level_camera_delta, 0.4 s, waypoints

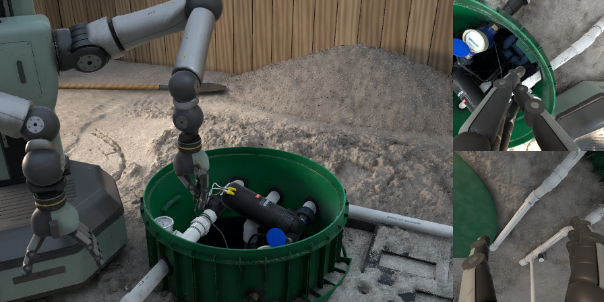R -361 652 821, 1 100 0, 94 0 34, 126, tips 0 -75 145, 23 74 147, 0 74 147, -23 74 147. L -100 661 1092, 1 100 0, -94 1 -34, 0, tips 0 -20 144, 23 -15 156, 0 -30 158, -23 -13 156. Camera 1007, -1 43 90, 100 2 0

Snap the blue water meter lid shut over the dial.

R498500499500500500500 L499501499500500500500t500521500i500504453m500519455r500506454
